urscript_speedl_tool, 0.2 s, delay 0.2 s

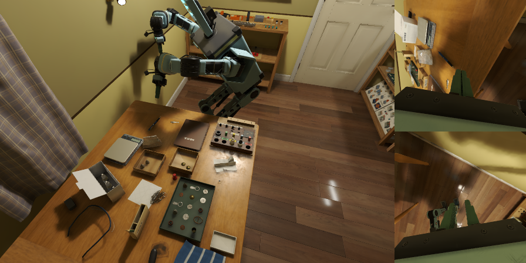R -280 681 1484, -1 100 0, -35 -1 94, 23. L -254 757 1028, -14 73 -67, 15 68 71, 1. Base. Camera 843, 0 72 69, 100 0 0

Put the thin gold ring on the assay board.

speedl(in_tool([0.000, 0.000, 0.000, 0.00, 0.00, 0.00]), a=5) # right
rq_move(202) # right
speedl(in_tool([-0.245, -0.069, 0.047, -0.64, -0.26, -0.46]), a=5) # left
rq_move(255) # left
set_base([0.000, 0.000, 0.00])
